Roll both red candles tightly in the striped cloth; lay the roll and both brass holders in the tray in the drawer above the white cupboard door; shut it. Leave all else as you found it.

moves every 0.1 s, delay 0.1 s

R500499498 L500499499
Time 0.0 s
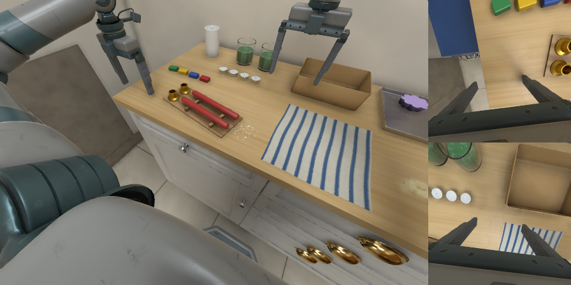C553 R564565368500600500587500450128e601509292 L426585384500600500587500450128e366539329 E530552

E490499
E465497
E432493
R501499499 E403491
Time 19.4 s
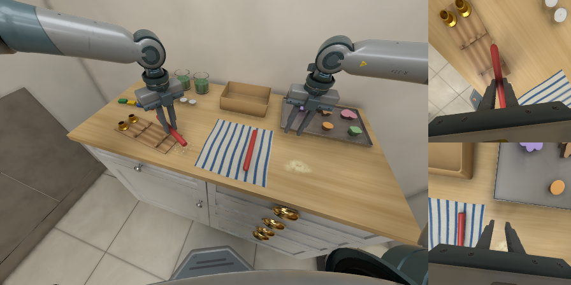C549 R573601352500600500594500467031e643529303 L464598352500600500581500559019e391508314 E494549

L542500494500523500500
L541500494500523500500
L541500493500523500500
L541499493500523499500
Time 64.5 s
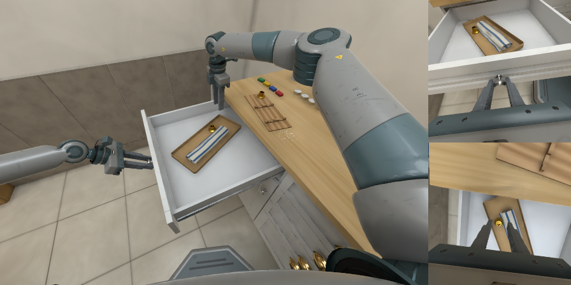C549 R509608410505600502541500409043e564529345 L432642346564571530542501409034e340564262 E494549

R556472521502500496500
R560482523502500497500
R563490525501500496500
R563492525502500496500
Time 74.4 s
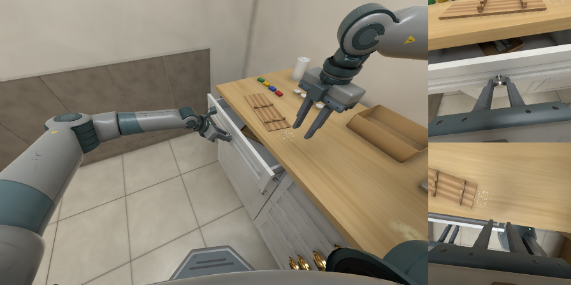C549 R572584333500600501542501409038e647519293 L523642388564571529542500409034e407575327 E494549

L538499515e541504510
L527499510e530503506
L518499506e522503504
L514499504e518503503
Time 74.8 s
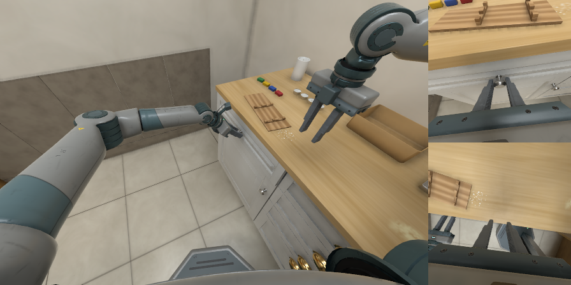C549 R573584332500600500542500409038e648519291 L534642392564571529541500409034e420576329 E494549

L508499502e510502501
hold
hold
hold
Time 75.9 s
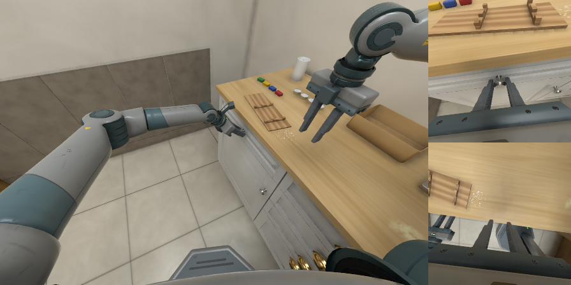C549 R573584332500600500541500409038e648519292 L536642394564571529541500409034e422576330 E494549

hold
hold
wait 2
L501499498501500500526
hold
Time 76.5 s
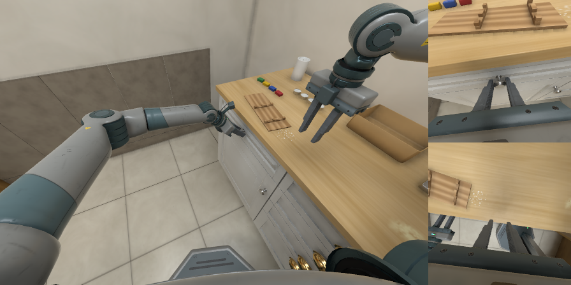C549 R573584332500600500542500409038e648519292 L537642394564571529541500409043e422576330 E494549

hold
R499498499
L495497498
L488489495
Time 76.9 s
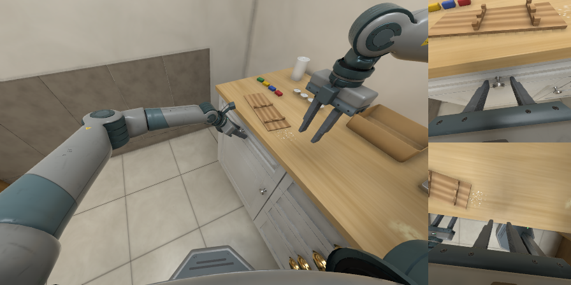C549 R573584332500600500542500409038e647519292 L537642393564571529541500409060e422576330 E494549

R499499499 L480479491
L470471487
L463467483
L457471479e453480490
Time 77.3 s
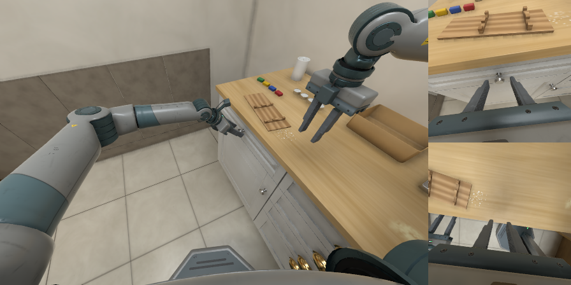C549 R573584332500600500542500409038e647519292 L528634390564571530542501409060e411571329 E494549

L458476479
L470486485
L485493492
hold
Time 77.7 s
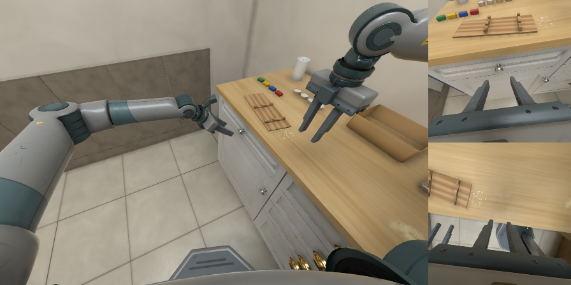C549 R573584332500600500542500409038e648519292 L517628385564571530542501409060e399566326 E494549

hold
hold
L499499498
hold
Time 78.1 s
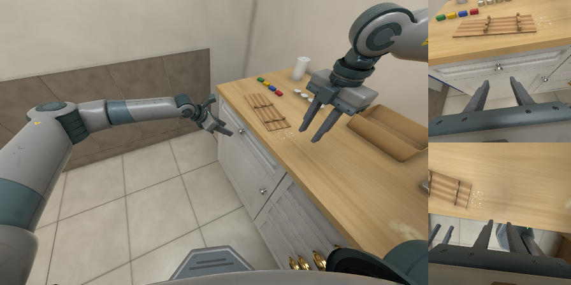C549 R573584332500600500542500409038e647519292 L517628385564571530541501409060e399566325 E494549

hold
hold
hold
hold
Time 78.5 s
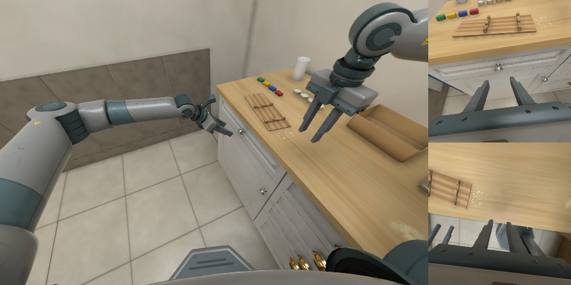C549 R573584332500600500542500409038e647519292 L517628384564571530541501409060e399566325 E494549

hold
hold
hold
hold
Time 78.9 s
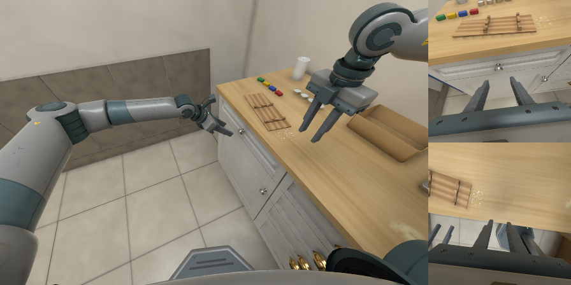C549 R573584332500600500542500409038e647519292 L517628384564571530541501409060e399566325 E494549

done
